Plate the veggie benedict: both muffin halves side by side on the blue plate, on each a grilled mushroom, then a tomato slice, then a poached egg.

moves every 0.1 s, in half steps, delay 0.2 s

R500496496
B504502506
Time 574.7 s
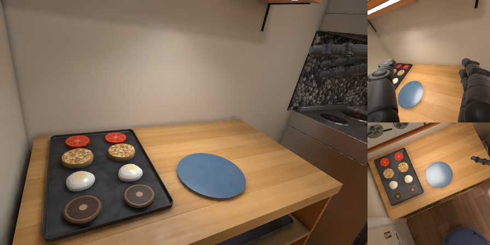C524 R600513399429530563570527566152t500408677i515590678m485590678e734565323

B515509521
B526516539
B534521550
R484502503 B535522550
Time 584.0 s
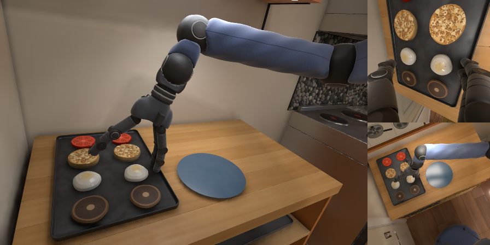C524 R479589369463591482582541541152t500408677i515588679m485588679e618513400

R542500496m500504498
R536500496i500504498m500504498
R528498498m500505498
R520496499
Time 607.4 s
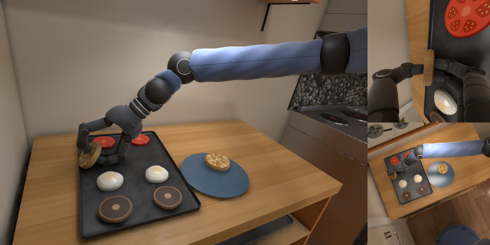C524 R448596375437572472566569530017t500478659i515518660m485518660e608506401

R504478498i500498500m500498500
R504470498498500502500t500506501
R502462498
R506462496t500502500
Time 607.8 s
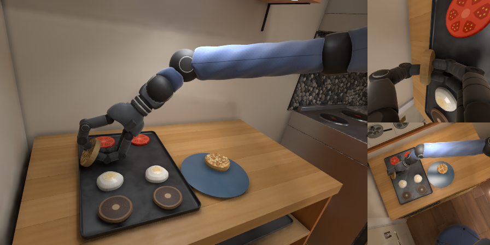C524 R448593375436571472565570529016t500477658i515515660m485515660e610506402

R528470496500502500500t500500499i500498500m500498500e530484508
R556478493500506500500t500500499e560490509
R585484491500510500500e588496509
R599490487500512500500e602496508
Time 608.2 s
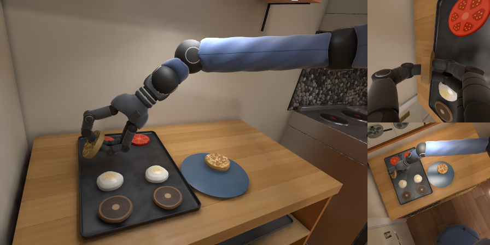C524 R454586375435571473565570527011t500481658i515515660m485514660e617502404

R605494488500514500500t500501500m500499500
R605496488498516500500i500499500
R603498488498518500500
R603500486500518500500t500501500i500498500m500498500
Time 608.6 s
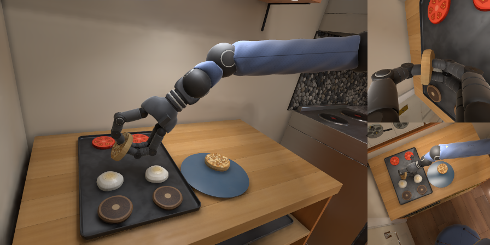C524 R473585373433571479568570522011t500481658i515514660m485514660e634501405

R605498488500516500500
R605498488500516500500
R605498488500516500500t500501500
R605498488498516500500e604478476
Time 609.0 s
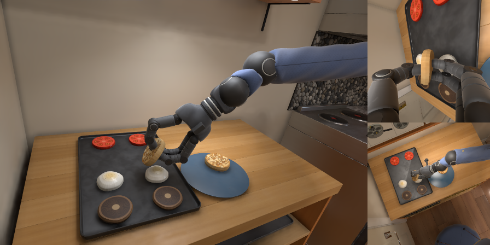C524 R495585372431571488570570513009t500481659i515513660m485513660e657500403

R605500488498516500500e604472474
R603502488500516502500e600468469
R595506487500516500500e592474469
R583508491500514500500e578480468
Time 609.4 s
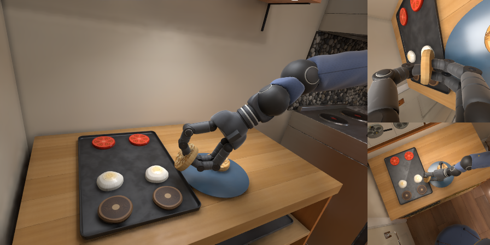C524 R517585370430571496571571504008t500482659i515513660m485513660e678495398

R563510491500510500500e557482475
R542510494500506500500e541486482
R520506497500504500500
R506502496
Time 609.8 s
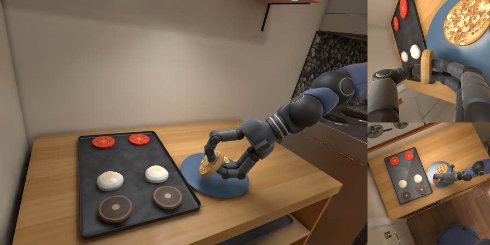C524 R533587368429571503571571497008t500482659i515513660m485513660e694490392

hold
hold
hold
R500508498
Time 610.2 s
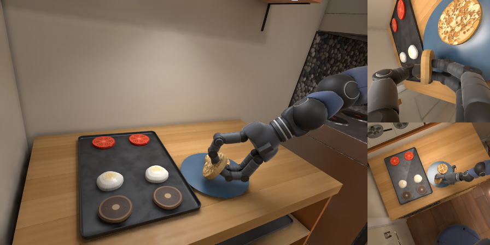C524 R535588368429571504571571496008t500482659i515513660m485513660e697490391

R500520498
R500526498
R502524498
R504518496
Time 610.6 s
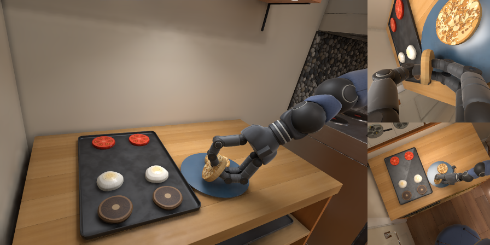C524 R535591368429571504571571496008t500482659i515513660m485512660e696491391

R506510496
R504504496
hold
hold
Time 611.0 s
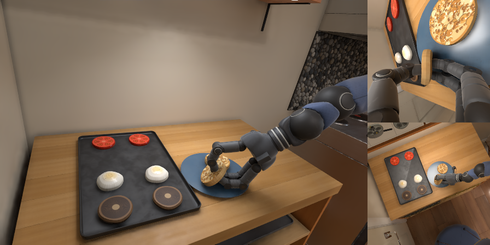C524 R536595368429571504571571496008t500482659i515513660m485512660e696493391

hold
R496486496500500492500t500497503i500504503m500504503
R492474496499500484500t500480512i500524513m500524513
R496472498497500476500t500459517i500543517m500543517
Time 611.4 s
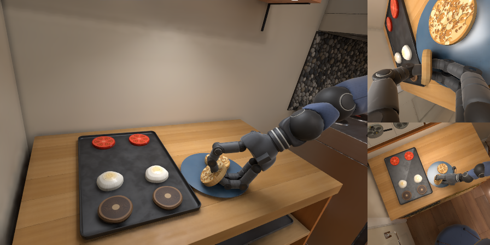C524 R536595368430571504571570496008t500482659i515513660m485513660e696493390

R502478496498500468500t500450513i500546513m500547513
R504486496498500462500t500465506i500534505m500534505
R502496498498500460500t500482501i500522500m500522500
R496508498498500460500t500494499i500522499m500522499e388496540
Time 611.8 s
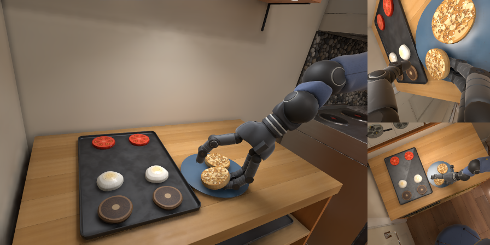C524 R536590368443582503582557495093t500437677i515553678m485553678e688491395

R488514497498500462500t500497499i500522498m500521498
R486514499500500464500i500520498m500520498
R490514497500500468500i500517497m500516497
R498510496501500480500i500512498
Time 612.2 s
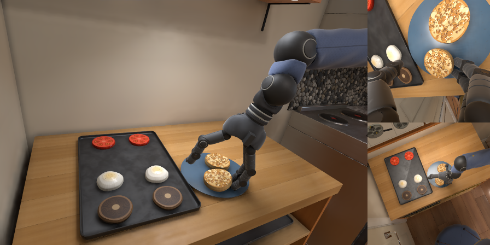C524 R535592369470595501595530495126t500426676i515574678m485575678e660490404

R508500496501500490500i500506499m500504499
R516486497500500500500i500501500m500494501
R514474495502500506500i500493501m500490502
R512468495501500512500i500490502m500490502
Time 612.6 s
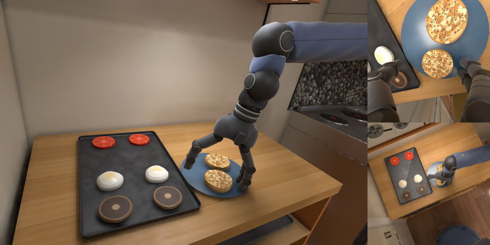C524 R536593369479598501598521495136t500425676i515584676m485584676e652490405

R506468496501500512500i500491501
R504480498500500508500
Ri500497500
hold
